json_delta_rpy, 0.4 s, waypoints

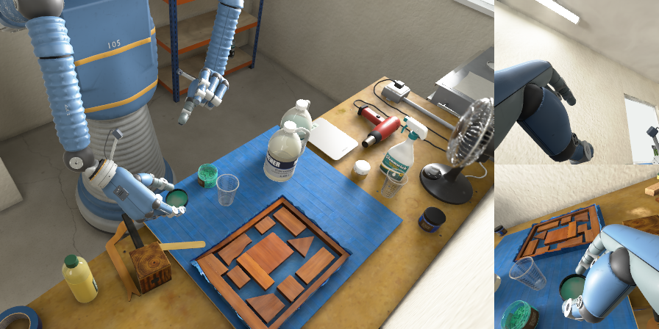R 799 -199 93, 9 75 -65, 97 -22 -11, 43, tips 27 28 198, 26 120 200, 11 72 102, -19 69 90. L 694 -48 325, 48 -86 -15, -46 -10 -88, 65, tips 27 -13 198, 27 -136 200, 11 -70 119, -18 -65 106. Camera 1426 -612 1090, -43 52 -74, 68 72 11

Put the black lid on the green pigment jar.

{"right": {"position": {"x": -11.8, "y": 8.1, "z": 65.0}, "rotation": {"roll": 27.0, "pitch": 5.3, "yaw": 7.2}, "grip": 0.18, "thumb": {"thumb_x": 0.7, "thumb_y": 18.5, "thumb_z": -2.9}, "index": {"index_x": 2.4, "index_y": -19.2, "index_z": -2.9}, "middle": {"middle_x": 0.0, "middle_y": -0.6, "middle_z": 0.4}, "ring": {"ring_x": 0.0, "ring_y": -0.8, "ring_z": 0.3}}, "left": {"position": {"x": 7.9, "y": -15.3, "z": -2.4}, "thumb": {"thumb_x": -0.1, "thumb_y": 0.7, "thumb_z": 0.3}, "index": {"index_x": 0.0, "index_y": -0.2, "index_z": 0.0}, "middle": {"middle_x": 0.0, "middle_y": 0.4, "middle_z": 0.1}, "ring": {"ring_x": 0.0, "ring_y": 0.4, "ring_z": 0.1}}}
